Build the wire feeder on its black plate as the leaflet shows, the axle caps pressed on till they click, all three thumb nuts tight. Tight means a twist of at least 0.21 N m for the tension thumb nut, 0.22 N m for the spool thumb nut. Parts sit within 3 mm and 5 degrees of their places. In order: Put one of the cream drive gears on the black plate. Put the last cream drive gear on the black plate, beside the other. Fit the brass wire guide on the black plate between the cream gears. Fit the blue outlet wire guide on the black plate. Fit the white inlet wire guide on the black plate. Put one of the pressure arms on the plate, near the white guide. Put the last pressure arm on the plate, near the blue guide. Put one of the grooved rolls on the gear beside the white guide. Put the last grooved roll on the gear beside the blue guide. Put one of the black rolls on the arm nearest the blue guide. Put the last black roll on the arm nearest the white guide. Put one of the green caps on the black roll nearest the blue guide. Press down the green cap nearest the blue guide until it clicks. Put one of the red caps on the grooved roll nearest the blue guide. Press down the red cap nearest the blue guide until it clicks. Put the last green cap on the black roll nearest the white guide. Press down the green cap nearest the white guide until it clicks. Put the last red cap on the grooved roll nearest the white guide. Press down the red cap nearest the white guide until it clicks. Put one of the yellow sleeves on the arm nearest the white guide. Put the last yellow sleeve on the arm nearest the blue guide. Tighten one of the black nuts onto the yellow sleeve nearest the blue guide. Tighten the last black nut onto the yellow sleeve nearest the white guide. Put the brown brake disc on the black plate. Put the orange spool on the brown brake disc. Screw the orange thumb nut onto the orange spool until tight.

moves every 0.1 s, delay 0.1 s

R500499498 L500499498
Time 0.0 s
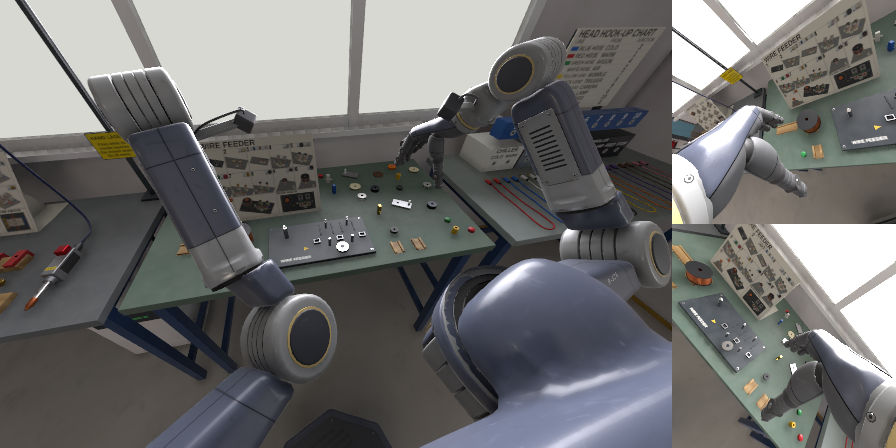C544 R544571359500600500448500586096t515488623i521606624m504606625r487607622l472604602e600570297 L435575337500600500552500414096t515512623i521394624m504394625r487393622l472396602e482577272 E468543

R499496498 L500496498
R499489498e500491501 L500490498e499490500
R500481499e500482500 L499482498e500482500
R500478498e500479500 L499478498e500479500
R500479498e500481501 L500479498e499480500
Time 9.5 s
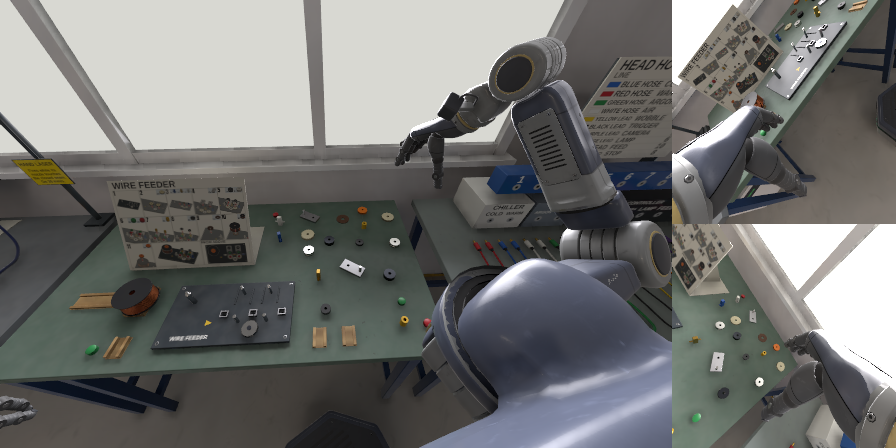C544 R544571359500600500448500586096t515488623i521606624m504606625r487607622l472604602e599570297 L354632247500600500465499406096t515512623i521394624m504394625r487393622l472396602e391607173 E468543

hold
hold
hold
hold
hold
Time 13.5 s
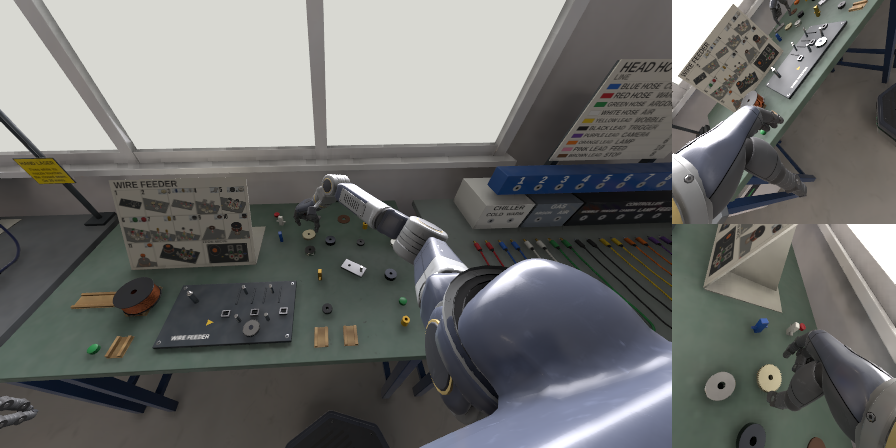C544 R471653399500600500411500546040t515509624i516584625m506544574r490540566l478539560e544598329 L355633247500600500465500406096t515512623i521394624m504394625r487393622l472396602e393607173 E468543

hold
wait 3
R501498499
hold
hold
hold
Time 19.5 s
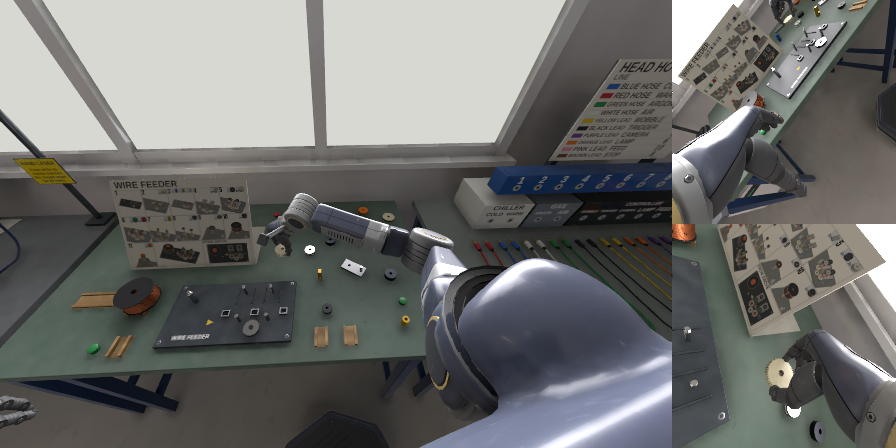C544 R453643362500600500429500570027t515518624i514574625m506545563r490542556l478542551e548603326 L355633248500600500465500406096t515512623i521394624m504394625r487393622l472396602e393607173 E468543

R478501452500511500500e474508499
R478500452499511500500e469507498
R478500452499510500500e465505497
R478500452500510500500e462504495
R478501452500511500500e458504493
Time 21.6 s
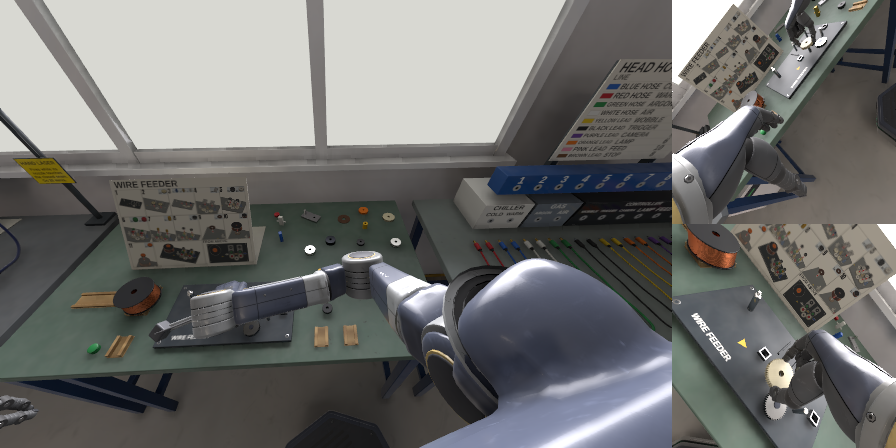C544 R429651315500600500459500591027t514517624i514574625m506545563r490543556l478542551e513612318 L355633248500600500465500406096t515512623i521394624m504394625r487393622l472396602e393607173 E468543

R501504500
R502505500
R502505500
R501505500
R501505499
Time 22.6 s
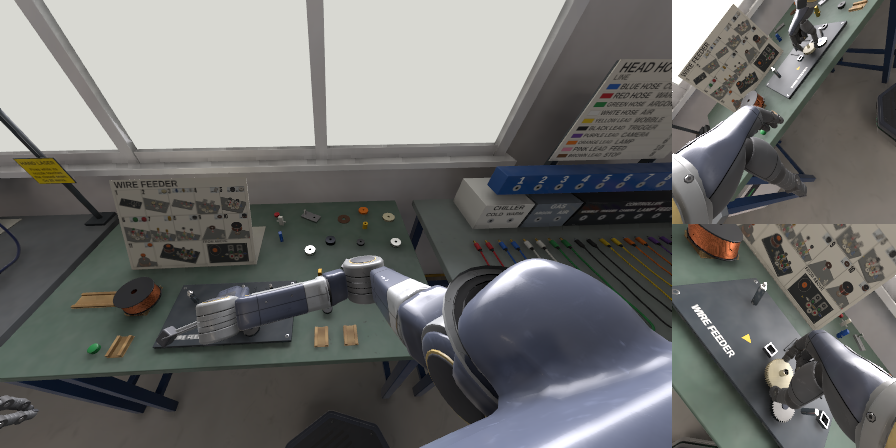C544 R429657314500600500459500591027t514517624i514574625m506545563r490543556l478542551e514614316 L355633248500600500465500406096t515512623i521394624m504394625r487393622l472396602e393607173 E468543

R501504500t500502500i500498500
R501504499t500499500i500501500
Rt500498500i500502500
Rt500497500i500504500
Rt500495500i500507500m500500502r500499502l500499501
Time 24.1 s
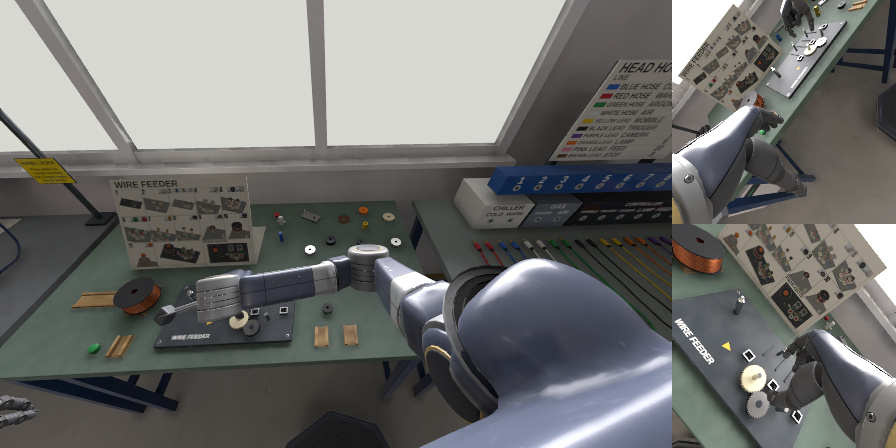C544 R435643320500600500462500592039t515510624i515584625m506543574r490540566l479539559e516609321 L355633248500600500465500406096t515512623i521394624m504394625r487393622l472396602e393607174 E468543

R541500535499506500500e541505504
R541500535500506500500e540504501
R541500535501506499500e539503499
R541500535500506499500e538501497
R540500535500506500500e537501495
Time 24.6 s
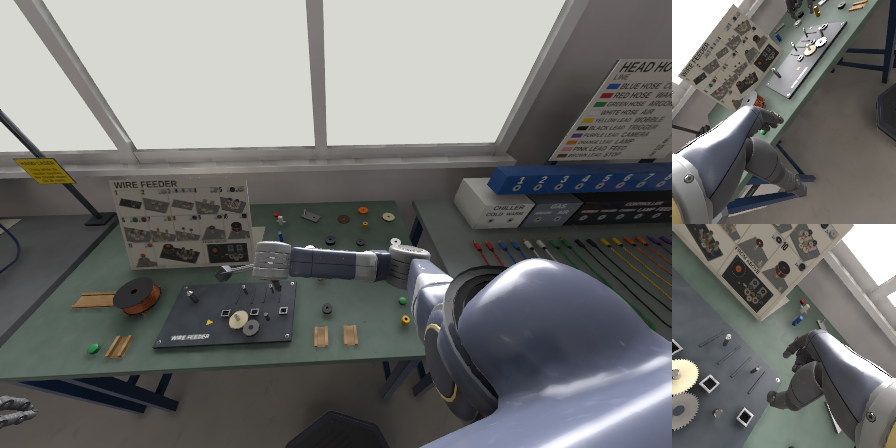C544 R457642339500600500472500596040t515509624i515584625m506543574r490540566l479539559e538611322 L355633248500600500465500406096t515512623i521394624m504394625r487393622l472396602e393607173 E468543

R540500536500506500500e535500493
R541500536500506500500e533499492
R541500535500506500500e530498492
R541500535501506500500e527497492
R541500535501506500500e524497492
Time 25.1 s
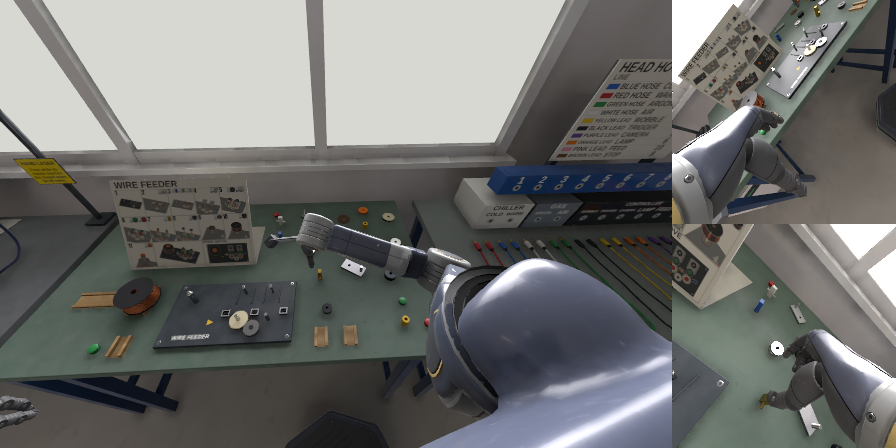C544 R479643359500600499483501599040t515509624i515584625m506543574r490540566l479539559e557611318 L355633248500600500465500406096t515512623i521394624m504394625r487393622l472396602e392607173 E468543

R541500535500506500500e521496492
R541500535500506500500e518495493
R541499536500506500500e516494495
R540499535500506500500e514494497
R540499535501506500500e511493498
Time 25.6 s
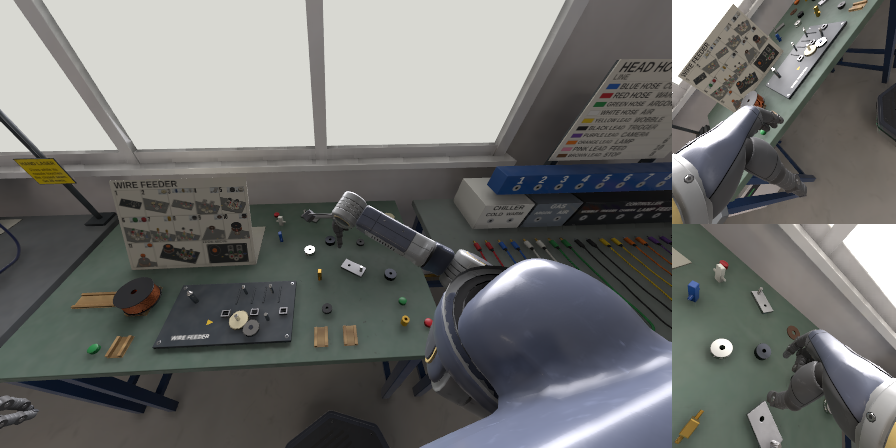C544 R502643379500600499495501600040t515509624i515584625m506543574r490540566l479539559e569609313 L354633248500600500465500406096t515512623i521394624m504394625r487393622l472396602e392607173 E468543

R541500535501506500500e509492499
R541500535500506500500e507492501
R540500535501506500500e505491503
R540499535501506500500
R541499535500506500500
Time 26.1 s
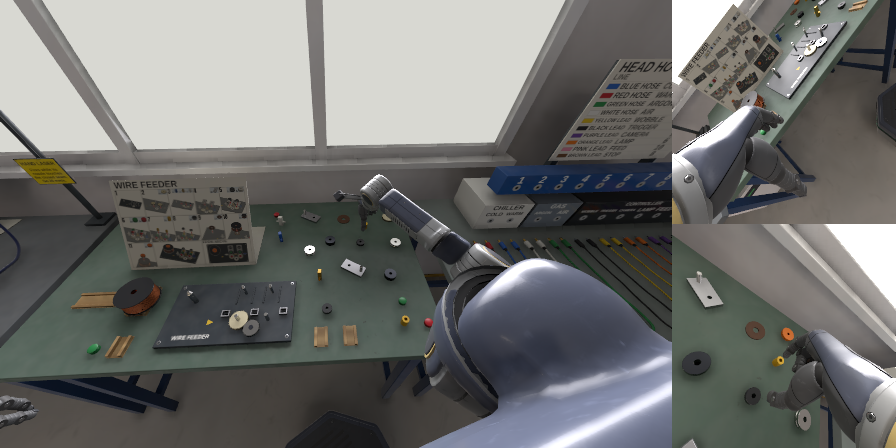C544 R524643399500600499506501600040t515509624i515584625m506543574r490540566l479539559e574604313 L354633248500600500465500406096t515512623i521394624m504394625r487393622l472396602e392607173 E468543

R540500534501506500500
R540500534501506500500e497487511
R539501534501506500500e493485515
R537504533501506500500e489486515
R530513526501504500500
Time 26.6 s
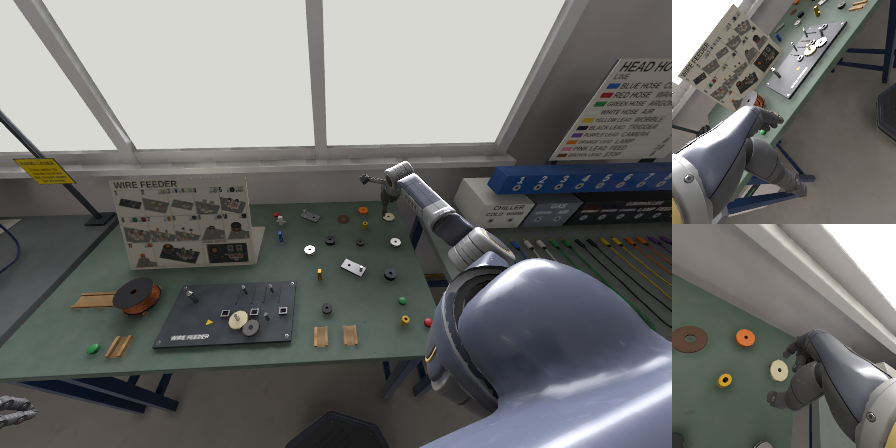C544 R545644417500600499517501599040t515509624i515584625m506543574r490540566l479539559e573597319 L354633248500600500465500406096t515512623i521394624m504394625r487393622l472396602e392607173 E468543

R522519518501503499500
R511520509
R502514502
R499507499
hold
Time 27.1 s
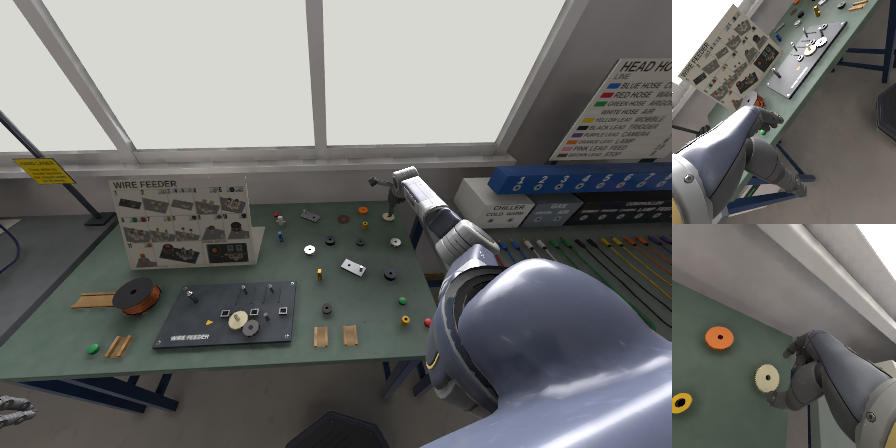C544 R555653425500600499521501598040t515509624i515584625m506543574r490540566l479539559e567596323 L354633247500600500465500406096t515512623i521394624m504394625r487393622l472396602e392607173 E468543

hold
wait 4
R500500498
hold
R500499499
hold
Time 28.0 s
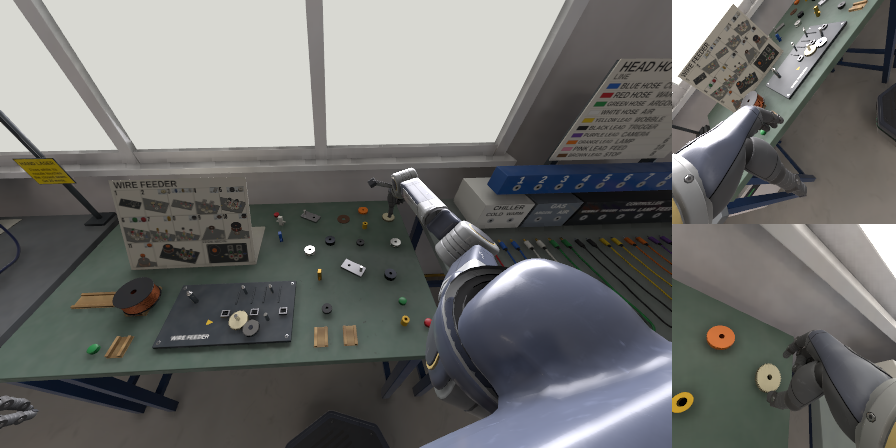C544 R554653425500600500521500598040t515509624i515584625m506543574r490540566l479539559e567596323 L354633247500600500465500406096t515512623i521394624m504394625r487393622l472396602e392607173 E468543

R500503499
R501513499
R501520498500500501500
R500520498
R500516499t500506500i500493500
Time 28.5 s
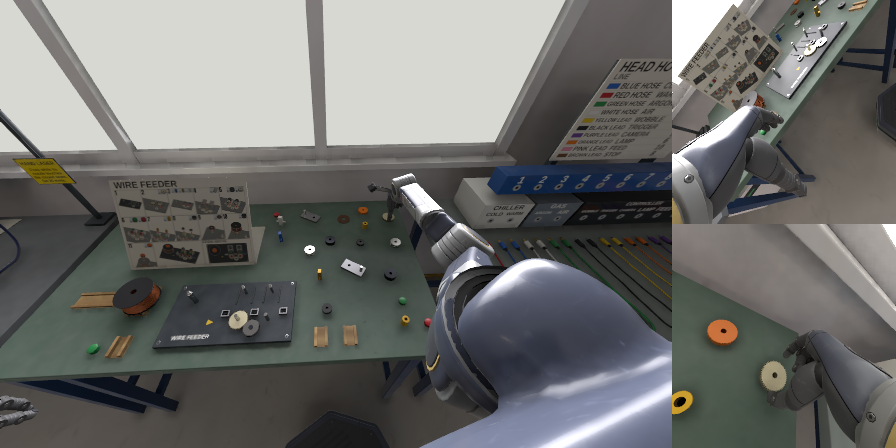C544 R554658425500600500521501598040t515509624i515584625m506543574r490540566l479539559e565598323 L354633247500600500465500406096t515512623i521394624m504394625r487393622l472396602e392607173 E468543

R501508499t500511500i500488500
R500502499t500511500i500488500
Rt500509500i500495500
Rt500500499
Rt501508498i501489498m500500498r500500498l500500499
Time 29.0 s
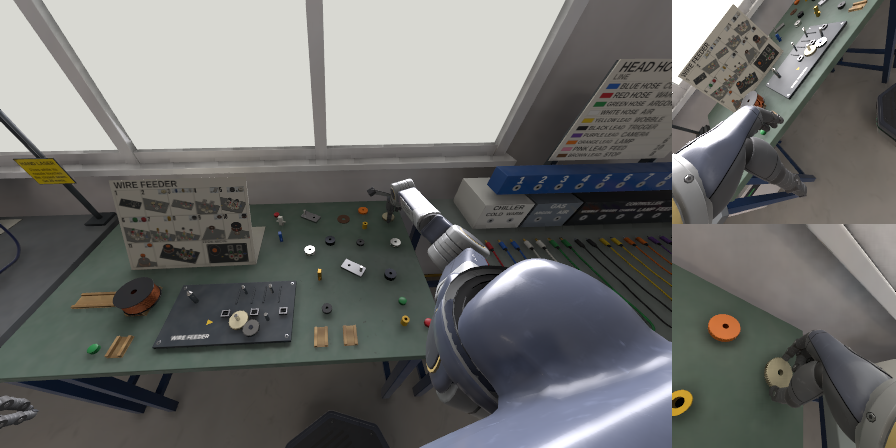C544 R554662426499600500521500598028t515518625i515577626m506543574r490540566l479539559e563599323 L354633248500600500465500406096t515512623i521394624m504394625r487393622l472396602e392607173 E468543

Rt501516497i502481496m500500497r500500497l501500497
Rt501520496i502478495m500500497
R501501498t502521496i503477495m500500497r500500497l501501497
R501496498t502521496m500500497r500500497l501501497
R501482498m500500497
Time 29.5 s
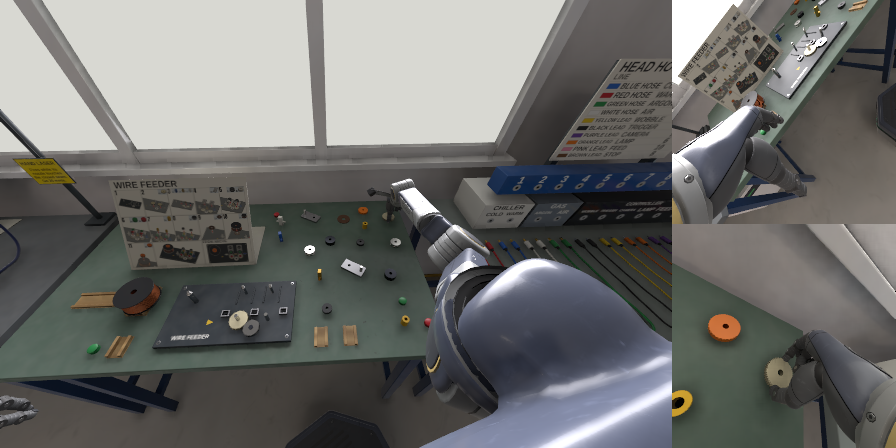C544 R554662425499600500521500598026t515518624i515574625m506543570r490540562l479539556e563599323 L354633248500600500465500406096t515512623i521394624m504394625r487393622l472396602e392607173 E468543

R498466497m500500497r500500497l500500498e512490499
R493456491500499500500e518488497
R485459483500497500500t502522495m500500497r500501497l500500498
R476472472500496500500
R468485464500494500500m500500497r500501498l500501498
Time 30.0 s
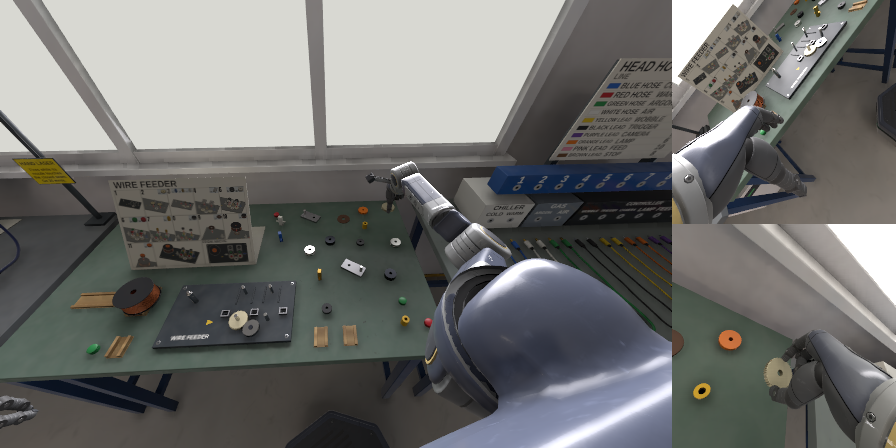C544 R549644420500600500519500598026t515518624i516574625m506544566r490541558l479540553e571596320 L354633247500600500465500406096t515512623i521394624m504394625r487393622l472396602e392607173 E468543

R465495462499494500500e510512485
R464499461499494500500e507511487
R464501461499493500500m500501499r499501499l500501499e504512488
R464501461499493501500e501512490
R464500461499493501500e499511492
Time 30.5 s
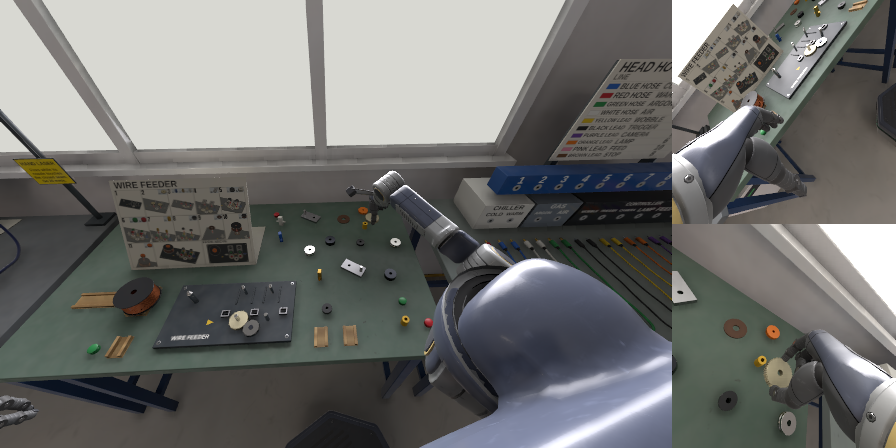C544 R530642400500600500507500600027t515518624i516574625m506544563r490542556l478541551e577603312 L354633248500600500465500406096t515512623i521394624m504394625r487393622l472396602e392607173 E468543

R464500461499494500500e497511494
R464501461499494500500e496510496
R464500461500493500500e494509497
R465500461500493500500e492508499
R465500461499494500500e490507502
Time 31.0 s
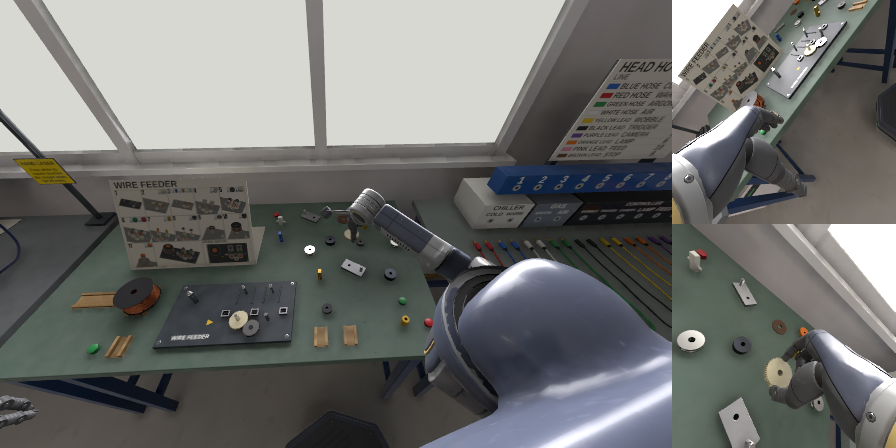C544 R509642378500600501494499600027t515518624i516574625m506544563r490542556l478542551e575609308 L354633248500600500465500406096t515512623i521394624m504394625r487393622l472396602e392607173 E468543

R465500461499494500500e488507504
R465500462500494500500e486506505
R465500462500494500500e483506506
R465500462499493500500e481505508
R465500461499493500500e478505509
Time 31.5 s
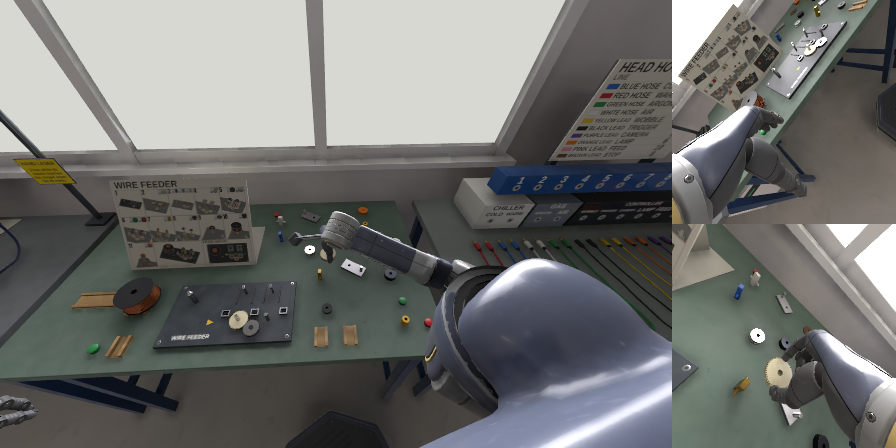C544 R489643357500600500483500598027t515518624i516574625m506544563r490542556l478542551e568613310 L354633248500600500465500406096t515512623i521394624m504394625r487393622l472396602e392607173 E468543

R465500461500494500500e475505509
R465500462500494501500e472504510
R465500462499494501500e469503510
R466500462499493500500e466503509
R466500462500493500500e463502507
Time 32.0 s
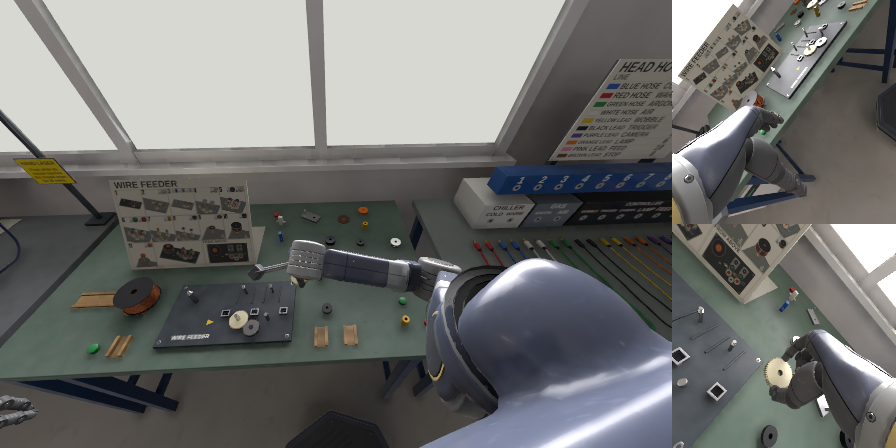C544 R471643338500600500472500596027t515518624i516574625m506544563r490542556l478542551e554615316 L355633248500600500465500406096t515512623i521394624m504394625r487393622l472396602e392607173 E468543

R466500461500494500500e461501506
R468502464500494500500e462501503
R472507469500495500500t503522495m500501500r500501500e468502499
R479512476500496501500e478503496
R489514486
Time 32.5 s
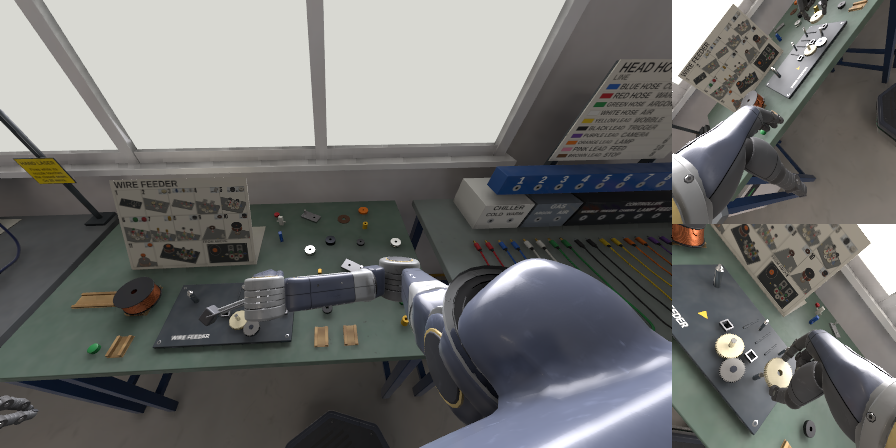C544 R451645317501600500460500592027t516518624i516574625m506545563r490542556l478542551e534616318 L355633248500600500465500406096t515512623i521394624m504394625r487393622l472396602e393607173 E468543

R497512494499499500500
hold
R501501500
hold
hold
hold
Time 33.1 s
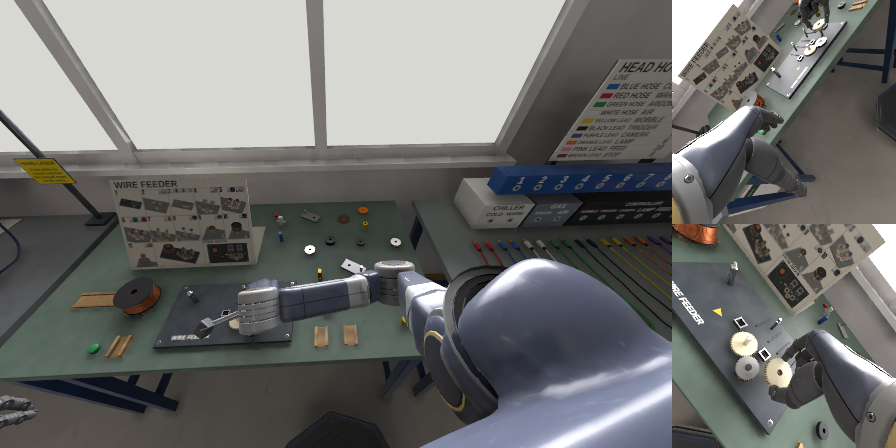C544 R449649315501600499459501591027t516518624i516574625m506545563r490543556l478542551e532618316 L355633248500600500465500406096t515512623i521394624m504394625r487393622l472396602e393607173 E468543

hold
R503499500
hold
R502500500
hold
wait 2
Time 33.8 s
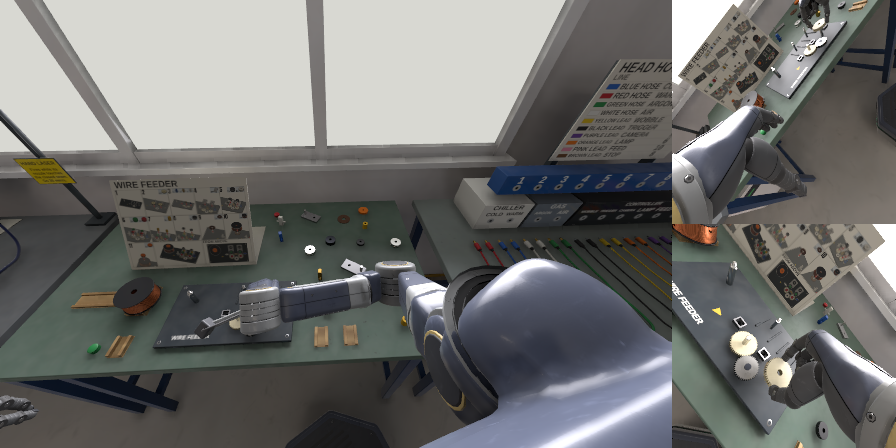C544 R449649315500600499459501591027t516518624i516574625m506545563r490543556l478542551e532618316 L355633248500600500465500406096t515512623i521394624m504394625r487393622l472396602e393607173 E468543

R502499501500500502500
R502499502500500503500
R502501501500500502500
R501503500
R501505500
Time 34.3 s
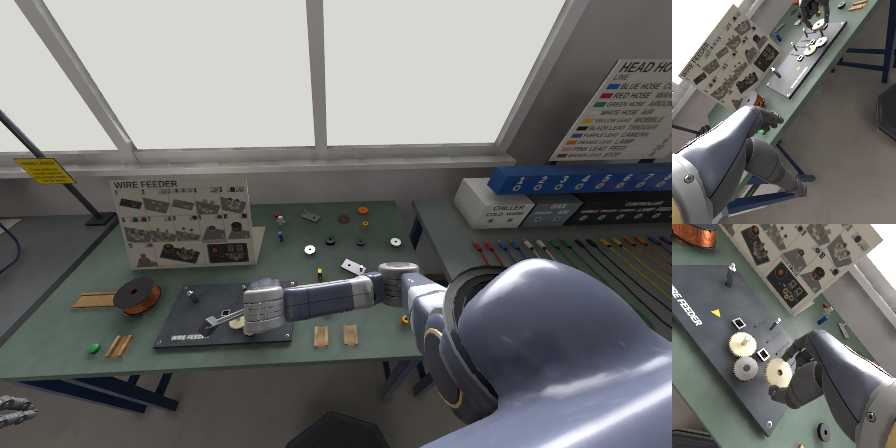C544 R449650315498600499459500591027t516518624i516574625m506545563r490543556l478542550e534619316 L355633248500600500465500406096t515512623i521394624m504394625r487393622l472396602e393607173 E468543

R502505500
R502504500
R501504500
R501505500
R501505500
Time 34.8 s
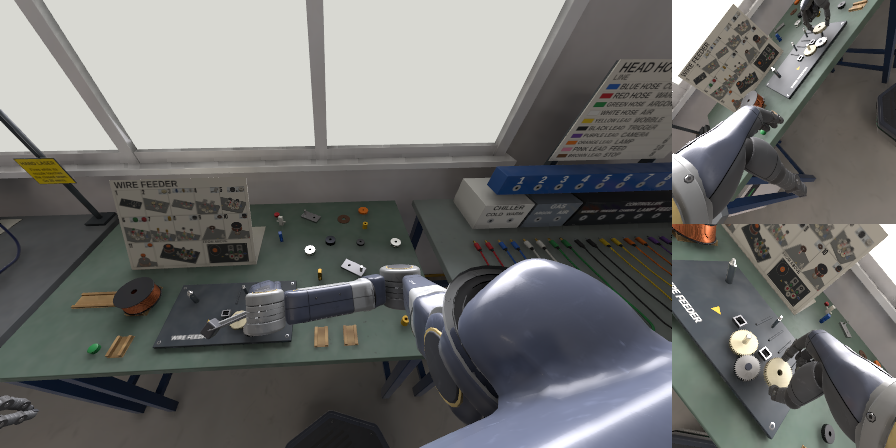C544 R449652316498600499459500591027t516518624i516574625m506545563r490543556l478542550e535620315 L355633248500600500465500406096t515512623i521394624m504394625r487393622l472396602e393607173 E468543

R501505500
R501504500
R502504500
R502505500t501521496
R501505499
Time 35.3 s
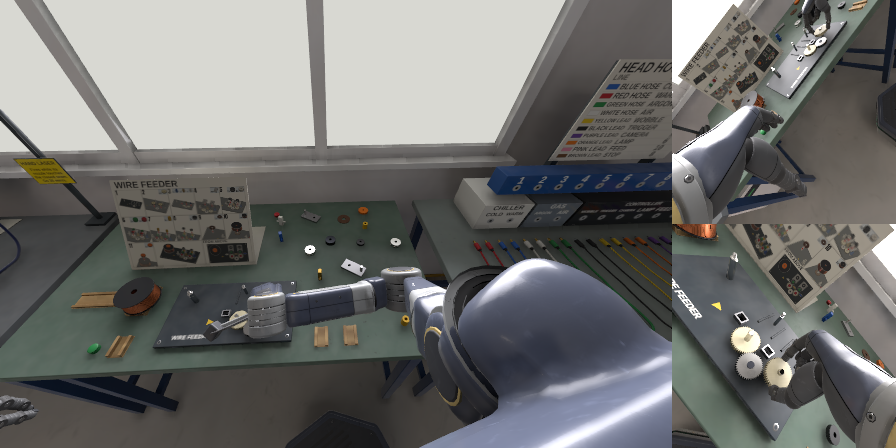C544 R449656316498600499459500591027t516518624i516574625m506545563r490543556l478542550e536621314 L355633248500600500465500406096t515512623i521394624m504394625r487393622l472396602e393607174 E468543

R501505499
R501505500e501499501
R502504500t501519497i501482496e502498502
R502504500t500508499i500492499
R501504499t500499500i500501500
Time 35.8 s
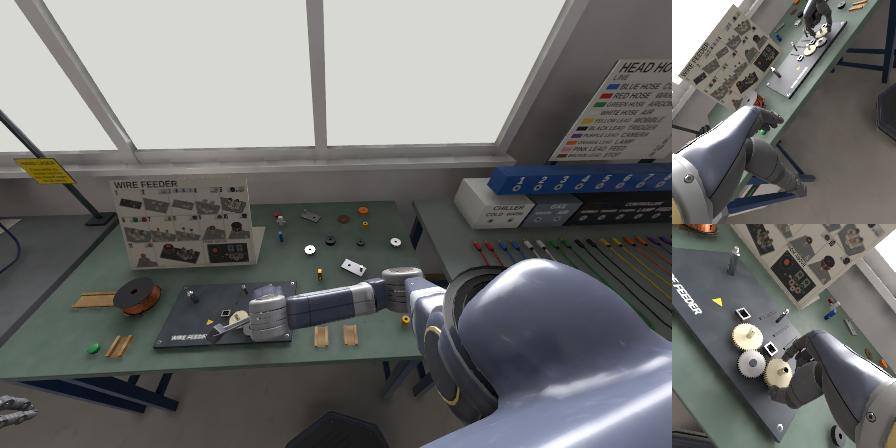C544 R449658316498600499459500591028t516517624i516574625m506545563r490543556l478542550e536621314 L355633248500600500465500406096t515512623i521394624m504394625r487393622l472396602e393607173 E468543

R501503499t500498500i501502500
Rt500497500i501503500
Rt500497500i500504500
Rt500495500i500507500m500499504r500499502l500499503
Rt499495500i499507500m500498507r500498506
Ri499507500m500498507r500499505l501498506
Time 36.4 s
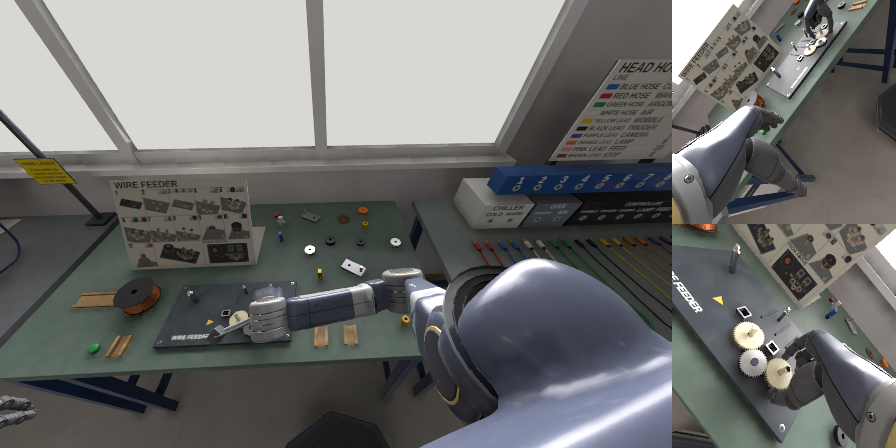C544 R449660316498600499459500591035t516512624i516580625m506545565r490542557l478541552e537621313 L355633248500600500465500406096t515512623i521394624m504394625r487393622l472396602e393607174 E468543

R502499500m500500506l501499503
R502488500i499503500m500500504r500500502
R502473501t499501500i499500500m500500503r500500502l500500502
R505463504500502500500i500498500m500500502r500500502
R511460510500504500500t500503500i500497500r500499504l500499503e496487512
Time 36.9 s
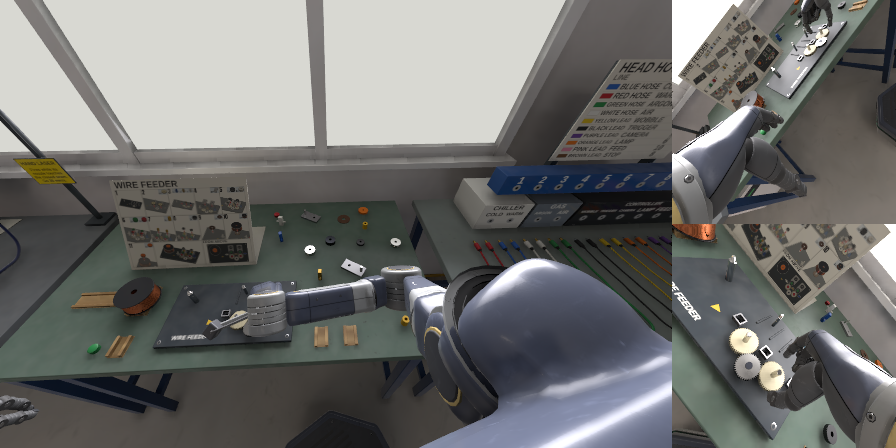C544 R450652316498600499459500591039t515510624i514585625m506543573r490541563l478539557e536620314 L355633248500600500465500406096t515512623i521394624m504394625r487393622l472396602e393607173 E468543

R522473521500508500500t500511500i500489500r500499503e510491509
R533490532500512499500i500488500l501500502e524498502
R538499537500514499500t500510500i500488500e529501497
R538501537500514499500t500502500i500494500e529501495
R537501536500514499500t500503500i500496500e526500494
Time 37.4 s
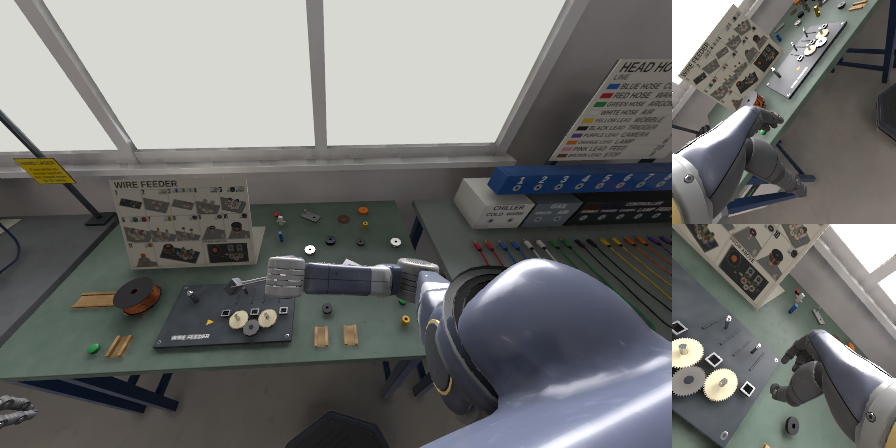C544 R463642329498600500476500597023t515521625i515572626m506544574r490540566l479539560e544617317 L355633248500600500465500406096t515512623i521394624m504394625r487393622l472396602e393607173 E468543

R536501536500514499500t501500500e523499494
R533502533500513499500t501507499i501492499m500500499r500500499l500500499e520499495
R528503528501511499500t500502500i500498500m500500501l500500499e515499496
R521504520501508500500t500502500i500501500m500500501r501500500l500499500e510500496
R513506512500505500500m500500501r500500501l500500501
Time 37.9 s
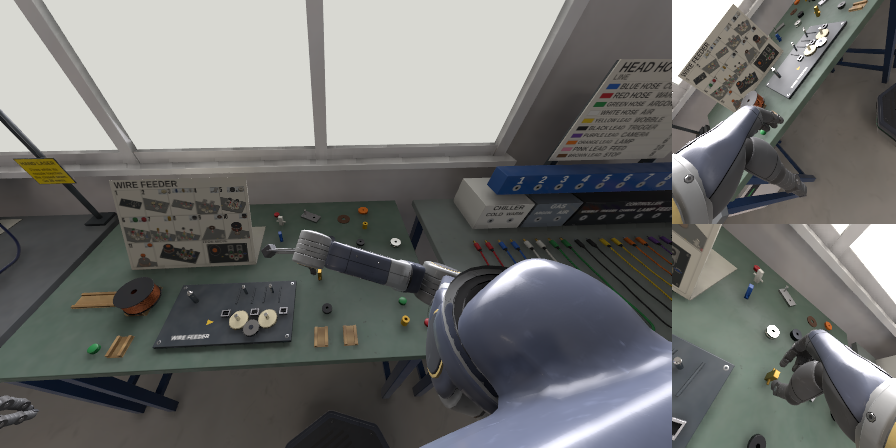C544 R482644349500600500502500600015t515525624i515566625m506543574r490540566l479539559e556617313 L355633248500600500465500406096t515512623i521394624m504394625r487393622l472396602e392607173 E468543

R506505505
hold
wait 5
R501500499
hold
hold
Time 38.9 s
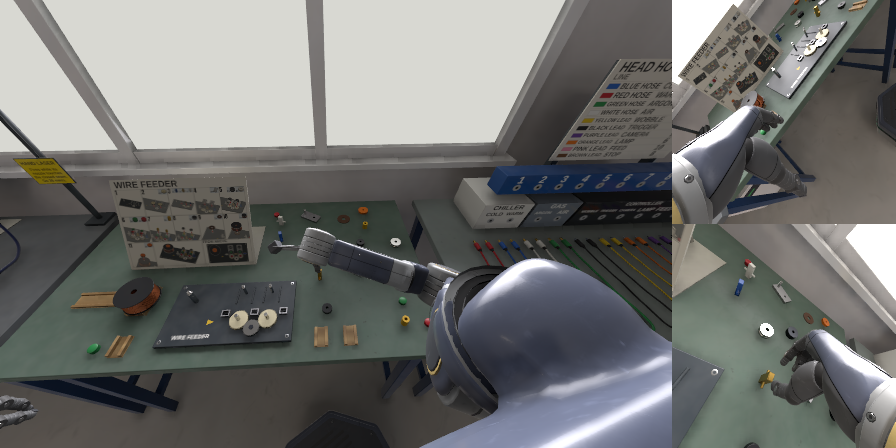C544 R484646351500600500505500600016t515525624i515568625m506543575r490540567l478539560e558617312 L355633248500600500465500406096t515512623i521394624m504394625r487393622l472396602e392607173 E468543

R501510499
R501520499501499500500
R502521499
R502517499t500505500i500496500
R501511499t500506500i500495500
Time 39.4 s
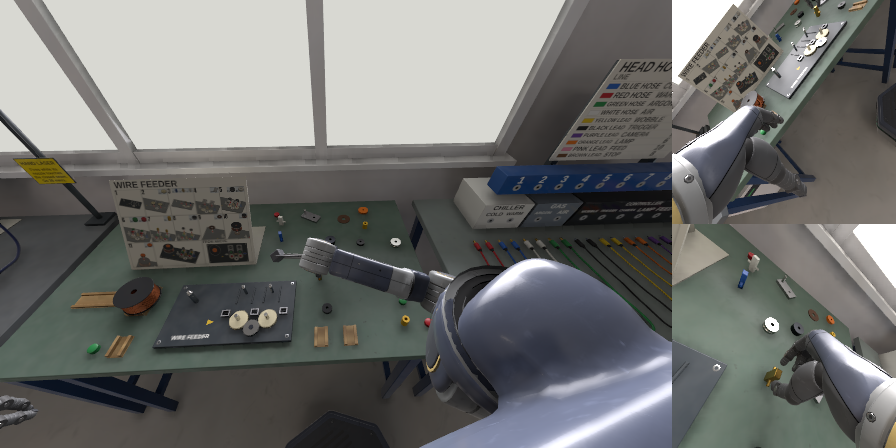C544 R484653351500600500504500600016t515525624i515568625m506543575r490540567l478539560e559620309 L355633248500600500465500406096t515512623i521394624m504394625r487393622l472396602e392607173 E468543

R501505500i500495500
Rt500505500i500494500
Rt500504500i501494500
Rt500504500i501494500
Rt500501499i500498499r500500499
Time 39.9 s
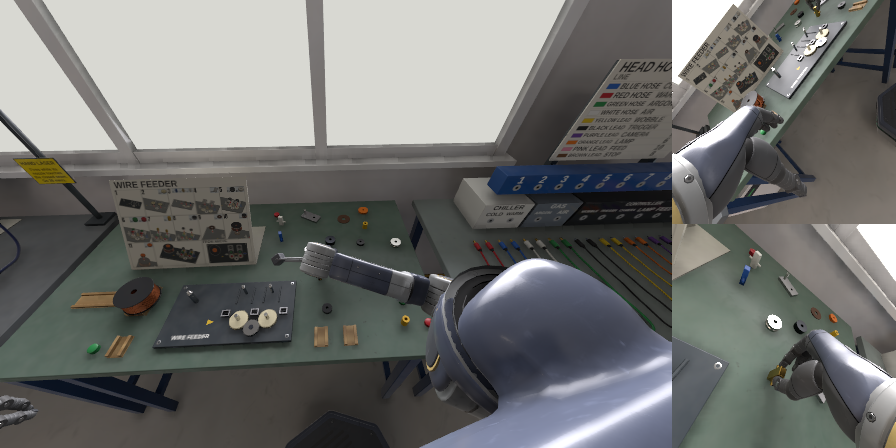C544 R484656351500600500504500600006t515532625i516561626m506543575r490540567l478539560e559621307 L355633248500600500465500406096t515512623i521394624m504394625r487393622l472396602e392607173 E468543

Rt500507497i501493497m500500499r500500498l501500499
Rt501513495i502487495m500500497r500500497l501500497
R501497500t501517495i502485495r500500497
R501486499m500500497r500500497l501500497e499493508
R501473499500499500500m500500497r500500497l501500497e498489513
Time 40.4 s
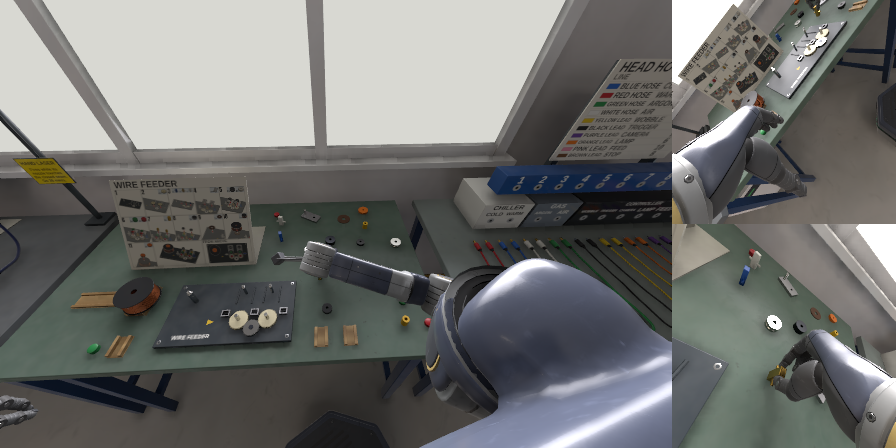C544 R484655351500600500504500600003t515534624i516559625m506544572r490540563l479539557e559621307 L355633248500600500465500406096t515512623i521394624m504394625r487393622l472396602e392607173 E468543

R498461498500497500500t502514495m500500497r500500497e495486517
R494456495500493500500i503485494m500500497r500500497l500500498e492484520
R490467491500488500500m500500497r500501497l500500498e494486515
R486482489500484500500
R484493488500482500500t502515495i502486495m500500497r500501498l500501498
